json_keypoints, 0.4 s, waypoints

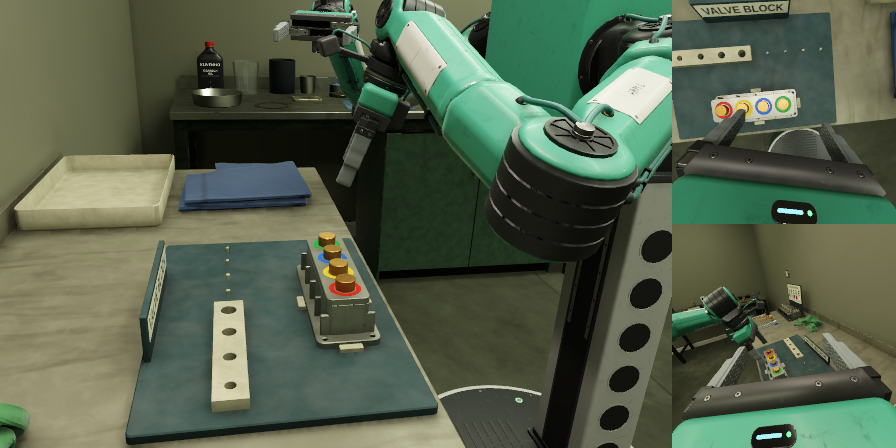R 496 -92 362, 32 94 -13, 95 -32 1, 110. L 469 150 201, 34 -8 -94, -24 -97 0, 110. Camera 624 942 424, -16 -92 -36, -99 16 3
{"right": {"points": [457.8, -205.0, 377.6, 434.1, -71.6, 361.2, 557.4, -112.9, 362.9]}, "left": {"points": [428.0, 160.3, 314.0, 452.7, 87.4, 201.3, 484.4, 213.5, 201.6]}}

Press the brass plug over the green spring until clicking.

{"right": {"points": [457.7, -204.9, 377.5, 434.1, -71.5, 361.0, 557.3, -112.8, 362.9]}, "left": {"points": [417.3, 163.1, 325.9, 441.5, 90.5, 212.9, 473.2, 216.6, 213.4]}}
